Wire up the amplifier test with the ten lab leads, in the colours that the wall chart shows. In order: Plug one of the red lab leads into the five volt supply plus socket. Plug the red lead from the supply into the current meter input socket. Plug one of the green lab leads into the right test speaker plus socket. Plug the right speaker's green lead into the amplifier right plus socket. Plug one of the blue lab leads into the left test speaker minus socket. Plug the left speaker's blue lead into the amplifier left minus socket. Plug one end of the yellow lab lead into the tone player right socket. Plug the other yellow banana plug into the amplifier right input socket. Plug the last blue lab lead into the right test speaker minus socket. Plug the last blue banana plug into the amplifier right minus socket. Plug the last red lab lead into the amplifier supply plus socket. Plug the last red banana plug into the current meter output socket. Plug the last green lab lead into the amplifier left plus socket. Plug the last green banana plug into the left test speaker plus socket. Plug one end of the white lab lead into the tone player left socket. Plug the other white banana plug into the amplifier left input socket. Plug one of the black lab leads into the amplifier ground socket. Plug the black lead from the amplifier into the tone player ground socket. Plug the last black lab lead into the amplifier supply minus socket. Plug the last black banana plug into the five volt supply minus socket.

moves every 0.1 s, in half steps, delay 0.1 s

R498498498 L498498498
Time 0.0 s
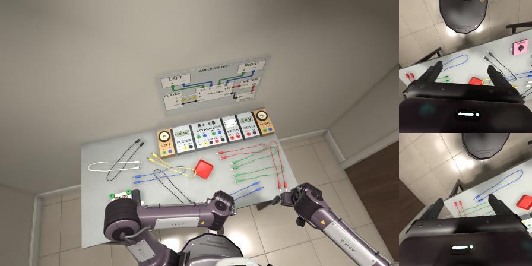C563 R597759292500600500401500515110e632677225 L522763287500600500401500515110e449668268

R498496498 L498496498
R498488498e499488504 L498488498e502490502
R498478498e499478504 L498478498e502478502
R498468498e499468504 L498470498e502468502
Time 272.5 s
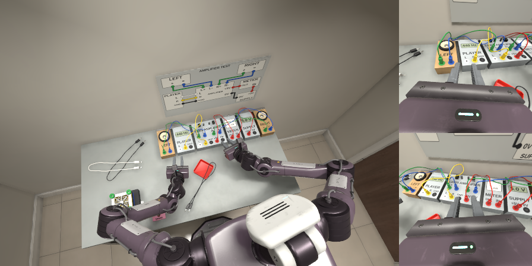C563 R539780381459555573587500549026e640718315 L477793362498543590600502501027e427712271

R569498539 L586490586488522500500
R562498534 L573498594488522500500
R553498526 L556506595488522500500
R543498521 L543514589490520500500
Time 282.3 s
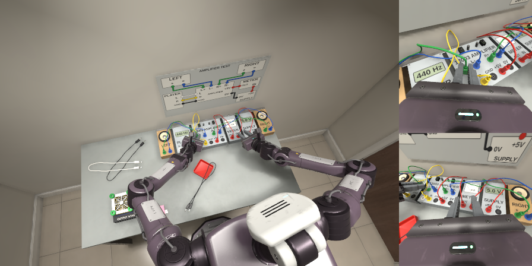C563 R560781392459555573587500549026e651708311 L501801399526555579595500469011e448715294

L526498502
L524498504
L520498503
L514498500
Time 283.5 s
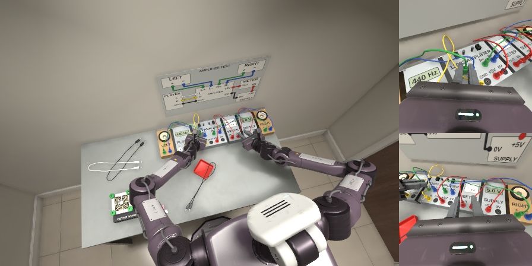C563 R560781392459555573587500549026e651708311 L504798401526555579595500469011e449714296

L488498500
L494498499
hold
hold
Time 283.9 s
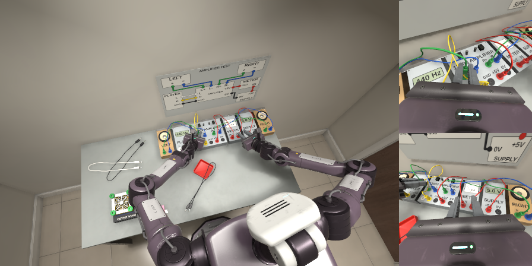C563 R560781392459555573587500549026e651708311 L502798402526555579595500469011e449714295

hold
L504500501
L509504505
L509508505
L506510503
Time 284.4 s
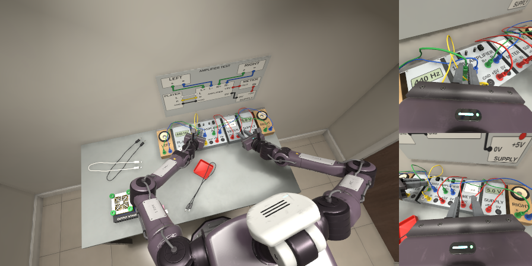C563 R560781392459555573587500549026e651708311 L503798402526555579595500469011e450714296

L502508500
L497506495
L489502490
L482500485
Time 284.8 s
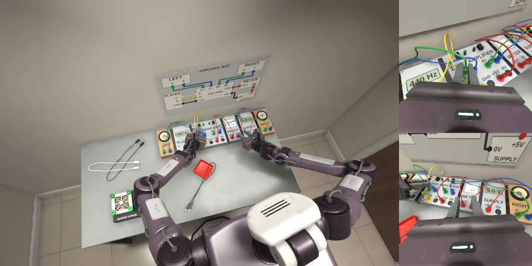C563 R560781392459555573587500549026e651708311 L504800403526555579595500469011e452716297

L477498480
L475498478
L473500478
L475498480
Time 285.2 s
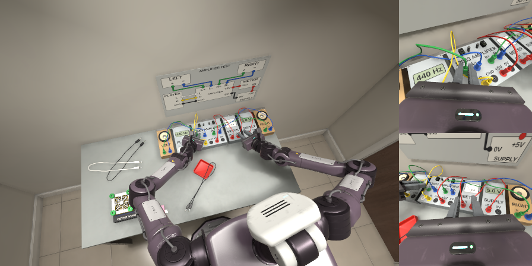C563 R560781392459555573587500549026e651708311 L499801400526555579595500469011e448715294

L477498480
L477498480
L482498483
L488498488
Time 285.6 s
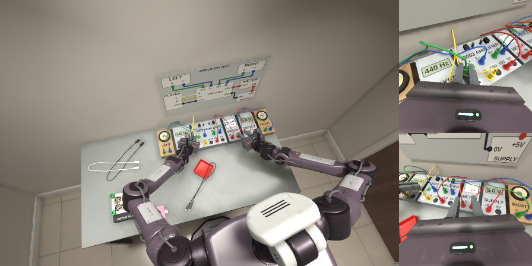C563 R560781392459555573587500549026e651708311 L494801396526555579595500469011e443714291

L493494493
L496490497
L504480503e499488508
L509472505e500484512
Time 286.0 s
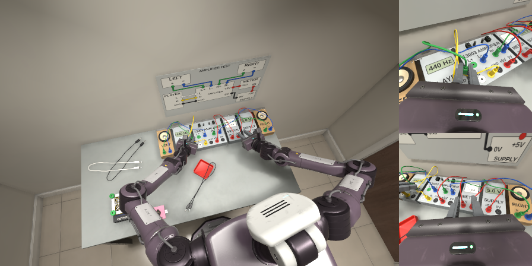C563 R560781392459555573587500549026e651708311 L492800395526555579595500469011e441713290

L515474510
L521480511
L526488516
L526498518
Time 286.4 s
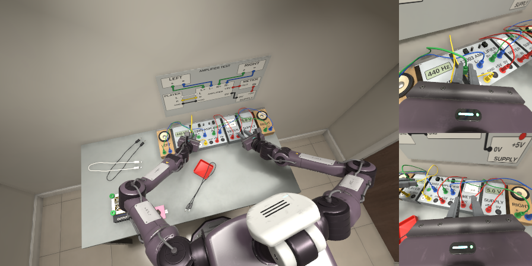C563 R560781392459555573587500549026e651708311 L496795397526555579595500469011e442710292

L522508515
L519512511
L511510506
L504506503
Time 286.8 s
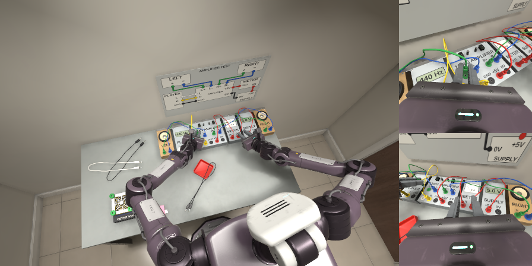C563 R560781392459555573587500549026e651708311 L501796401526555579595500469011e447712295

hold
L500500498
hold
hold
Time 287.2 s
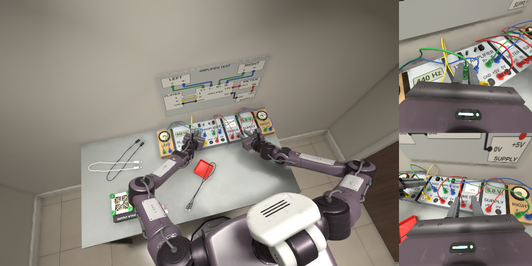C563 R560781392459555573587500549026e651708311 L502798402526555579595500469011e449713296

hold
L499506496
L499512496
L499512496
L498508498
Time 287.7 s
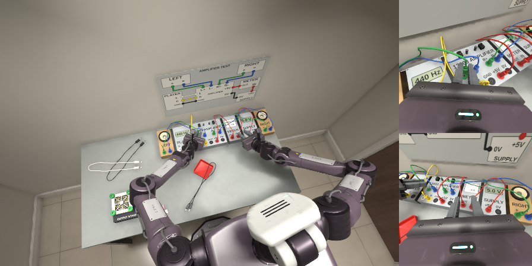C563 R560781392459555573587500549026e651708311 L502799401526555579595500469011e450714296

L498508498
L498508498
L499510496
L498508498
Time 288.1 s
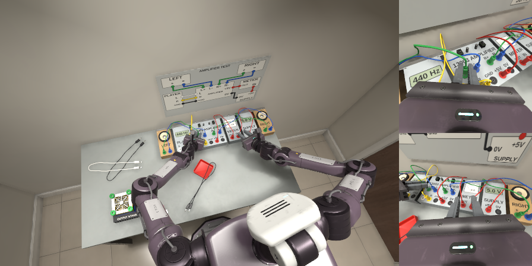C563 R560781392459555573587500549026e651708311 L502801402526555579595500469011e451715296

L498508498
hold
hold
R498498500
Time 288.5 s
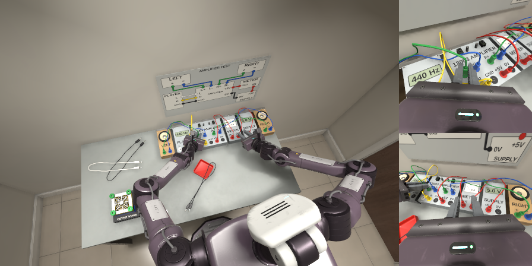C563 R560781392459555573587500549026e651708311 L502802401526555579595500469011e452716296

hold
hold
L498510498
L499520496
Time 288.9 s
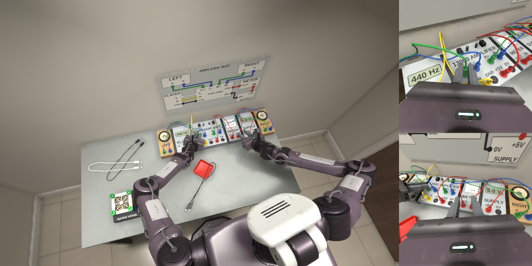C563 R560780392459555573587500549026e651708311 L502803401526555579595500469011e452716296

L499526496
L498530498
L498530498
hold
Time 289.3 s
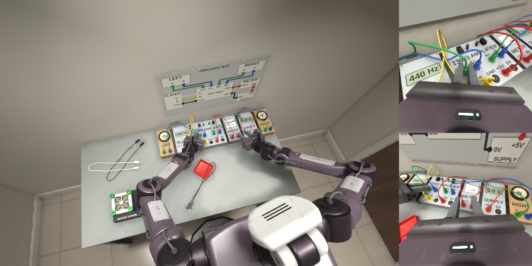C563 R560780392459555573587500549026e651708311 L502805402526555580595501468011e454718296

hold
hold
L499514496
L499504496
L499500496
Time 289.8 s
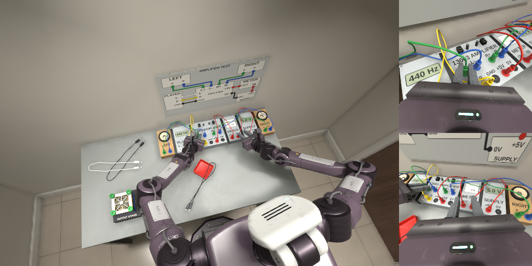C563 R560781392459555573587500549026e651709311 L502805402526555579595501469011e454718296

L499496496
L499494496
hold
hold
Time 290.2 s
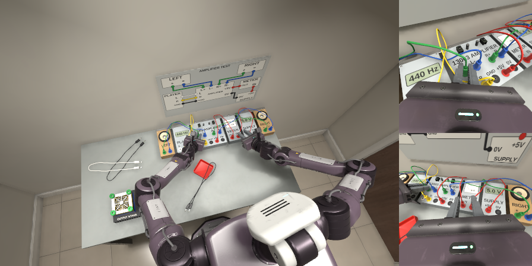C563 R560781393459555573587500549026e651708311 L502805402526556579595501469011e453717296

L499494496500500498516
hold
hold
hold
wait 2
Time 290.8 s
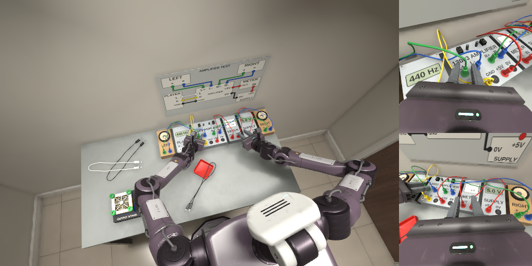C563 R560780392459555573587500549026e651708311 L502804401526555579595500469027e453717296

hold
R500502500500498498500 L497498491
R504506501497496493500 L496496483
R507514505491490491500 L493492469
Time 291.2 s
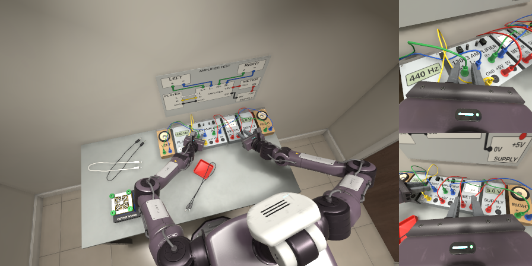C563 R560781393459555573587500549026e651708311 L502804401526556579595500468027e452717295

R511520510490484488500 L493488454500498498500
R513526510485476490500 L493484440497496495500
R517530511482468495500 L499480429489494490500
R519528509482462501500 L511478427477488476500
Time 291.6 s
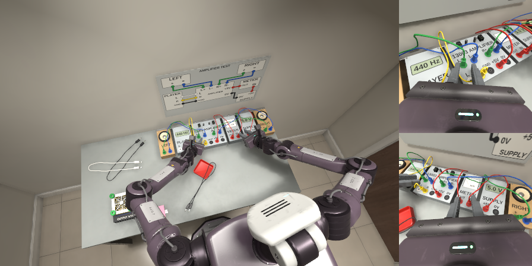C563 R562786395455564562580498560026e651706313 L501802392526556578595499470027e444715291

R522526503483458506500 L523480429465480464500
R523522497483458506500 L532482432456472457500e476488482
R523518493483462504500 L540484437451468452500e487492490
R524512489486466496500 L547482444449466452500
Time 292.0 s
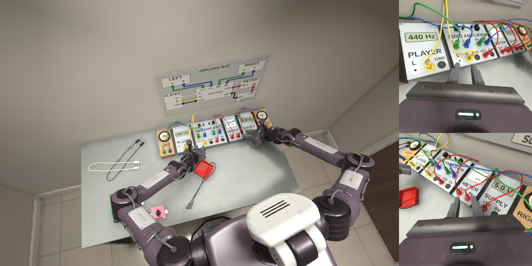C563 R566792396440569541562507578026e648705316 L504798378529566569595475484027e435711285

R527508484488470486500 L550484447446464455500
R526502478487472478500 L554484451445460459500
R528498474488476470500 L556484454445460461500
R529494470489478464500 L553482457445458465500
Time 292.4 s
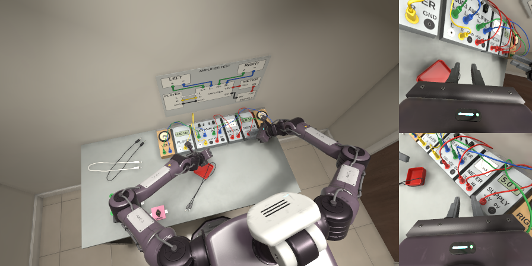C563 R573794393438577514539514591026e644702322 L516794365539579547577444531027e436713284

R529490466488478462500 L548484461444458469500
R530486462488476462500 L546484462441456473500
R529482458485476465500 L542484462437454476500
R525478457484476473500 L536484465438454483500
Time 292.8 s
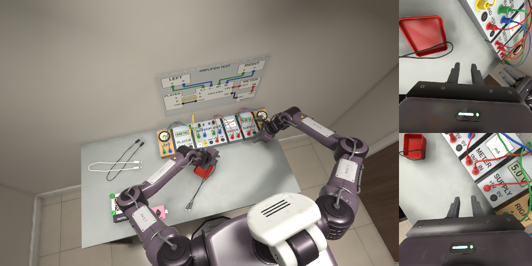C563 R580793386460592497526514595026e639695328 L527791357547585525546453575027e442717287

R520478461485478481500 L529486470443458489500
R515482466486482488500 L520488477453466493500
R510486473489486492500 L511490481464474497500
R505490482494492497500 L504494488476484498500e517492519
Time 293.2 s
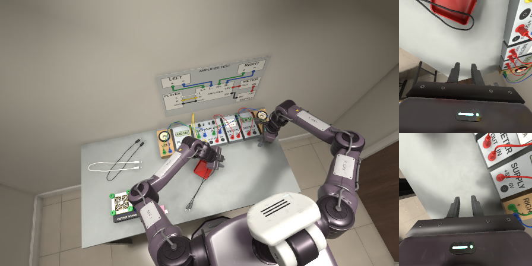C563 R584789379475595483514521597026e635691332 L533788351551586505518484597027e450719293

R500494490 L501496492486492500500
R499496494
hold
hold
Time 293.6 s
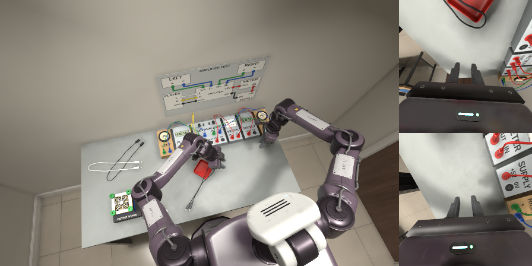C563 R586787376478595478510525596026e635690333 L535787349551586496507500600027e453718295

hold
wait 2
B502504502
B506512504
B511522507
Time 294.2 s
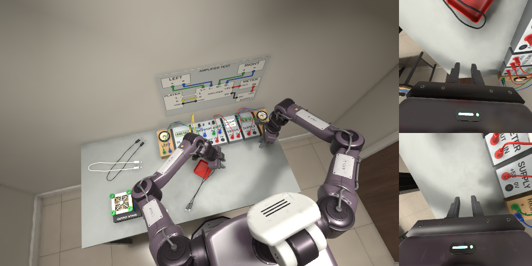C563 R586787377478595478510525596026e634690333 L534787349551586496507500600027e452718295

L490500499500498498500 B515530510
B518537514
B521544516
B524549517
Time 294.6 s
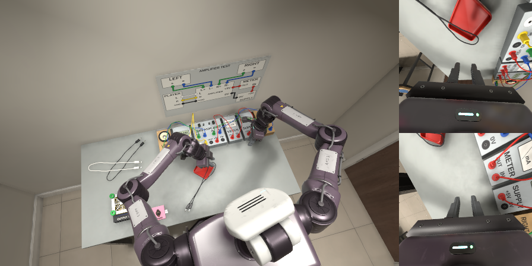C563 R567787381479595477507525597026e617690339 L517787352551586498503500600027e436718294

B527554518
L501498496 B528557520
B529560521
B529560521
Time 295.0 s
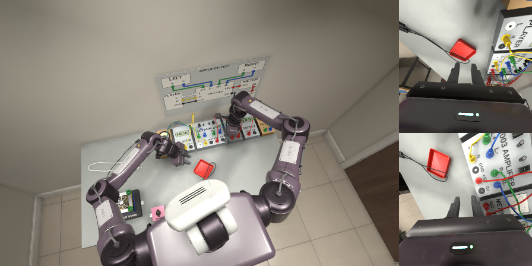C563 R533787387480595476501525597026e586690347 L485787355551586501498500600027e407718293

B529560521
B528559521
B527556520
B525551518
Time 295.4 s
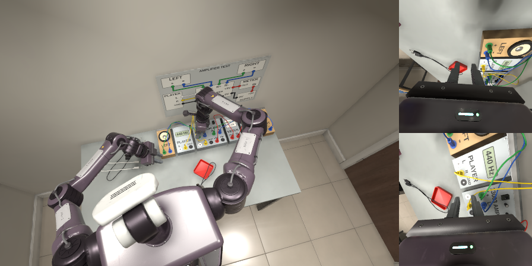C563 R499787391482595475496525597026e550690355 L452787356551586504492500600027e375718289

B522546516
B519540514
B517533511
R505498497 B513525509
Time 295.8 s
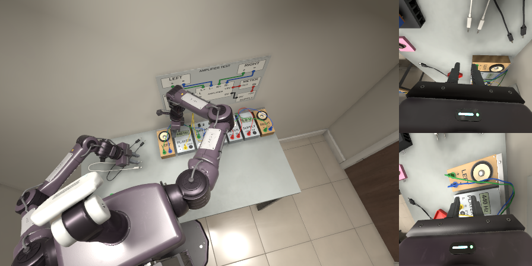C563 R463787393483595474490525596026e521690360 L419787355551586507486500599027e350718285

B508517506
B504508503
hold
hold
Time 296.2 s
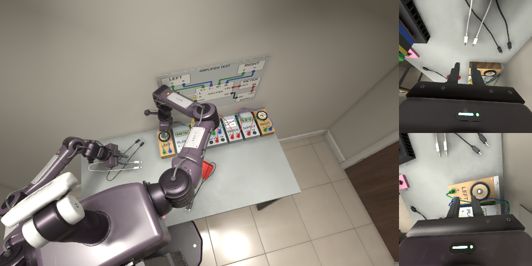C563 R451787393484595474488525596026e510690361 L407787354551586508484500599027e340718283

hold
hold
hold
hold
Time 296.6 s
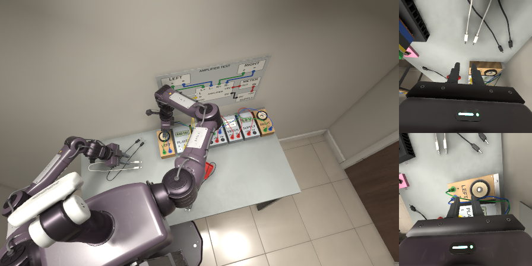C563 R453787393483595474488525596026e510690361 L409787355551586508484500599027e340718283

hold
hold
hold
L501500496
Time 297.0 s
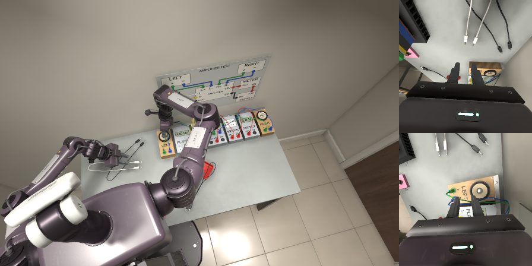C563 R452787393484595474488525596026e510690361 L408787355551586508484500599027e340718283

L503514496
L505532497500502502500
L509552495
L511566496
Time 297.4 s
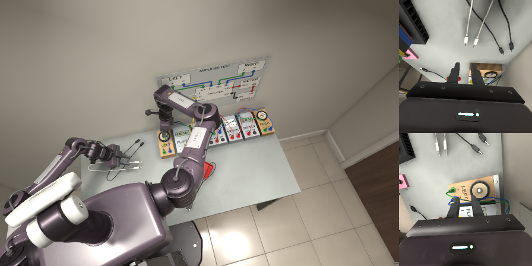C563 R452787393484595474488525596026e510690361 L409791355550586508485500599027e342719284

L511578496500502502500
L507586495
L505574497
L501558496
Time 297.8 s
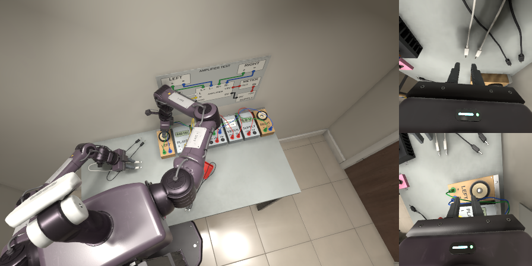C563 R452787393484595474488525596026e510690361 L411808354550587506486501599027e348724285

L498540498
L499528496
L500516498
L500508498
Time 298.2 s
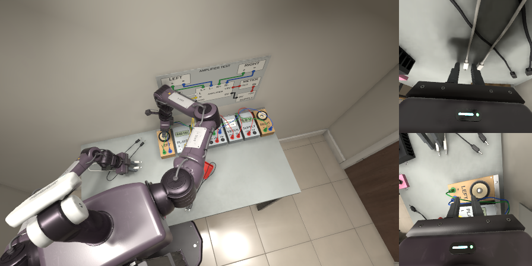C563 R452787393484595474488525596026e510690361 L411819354549587507486500599027e353727286

hold
hold
hold
L501500496500500500473
hold
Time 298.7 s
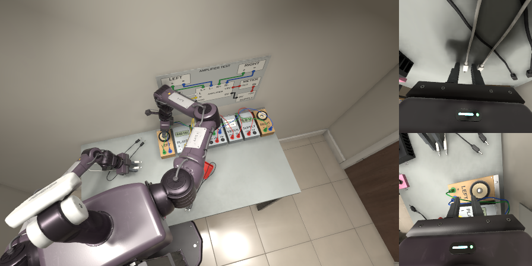C563 R452787393484595474488525596026e510690361 L411820354549587507486500599027e354727286

hold
hold
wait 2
L499496496
L497486495
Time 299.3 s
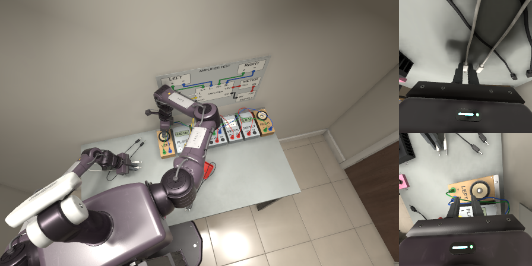C563 R452787393484595474488525596026e510690361 L411820354549587507486500599011e354727286

L489470494502502500500
L481456491504506501500
R489502490502500498500 L468446485508510501500
R475510478505500495500 L449438478514516502500
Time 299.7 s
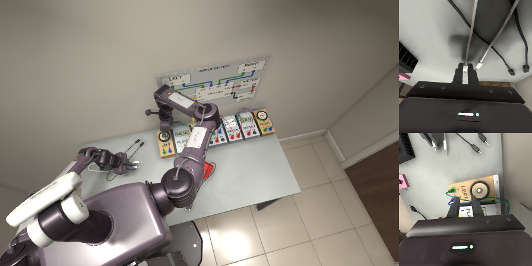C563 R452787393484595474488525596026e510690361 L409814354549587507488499599011e349725284

R455518463506500489500 L425442473520518503500
R435522448506500485500 L408452468524520504500
R422522438504498484500 L398466464526520504500
R417520433504500484500 L396474464525518506500
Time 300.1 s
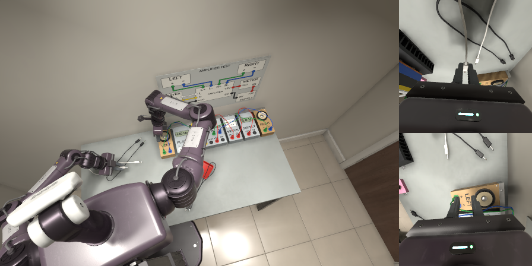C563 R442791386491597477490522597026e504693363 L394802349548587513501484599011e334720273

R415520433509500483500e404504508 L396478466525516508500
R417520435515498484500e396502503 L398478466525514510500
R422522442519496485500 L406478468523512510500
R435528450522496485500 L417476473521508507500
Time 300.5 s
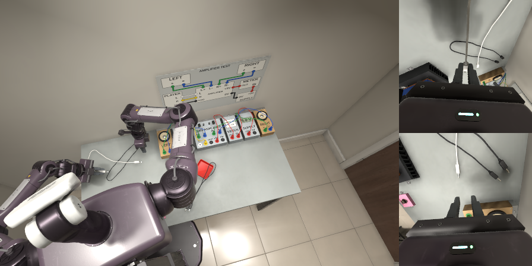C563 R423796372503599483492517598026e485695364 L370797342545586524515466593011e322712256

R453530463522496487500 L436476480516504504500
R471530477518496491500 L461482488510500503500
R486526488511496492500 L483488493
R497518495507498495500
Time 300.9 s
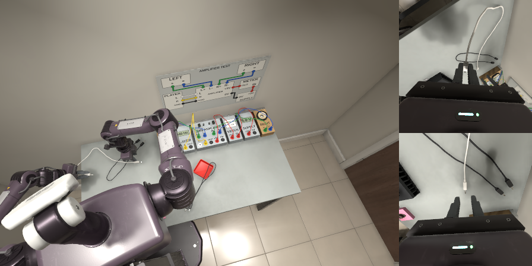C563 R411803364514599499490503599026e467699360 L355792337543584533520455587011e317707245

R500510498
R502504498
R502502498500500498500
hold
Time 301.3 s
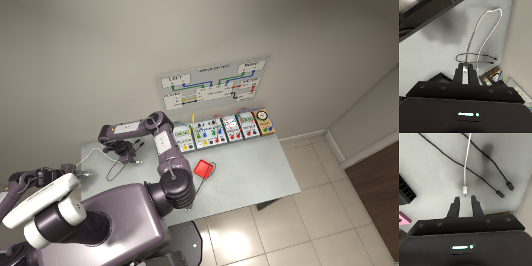C563 R410806363517599502489500599026e463701359 L355792337543584533520455587011e317706244

hold
hold
R504498499
hold
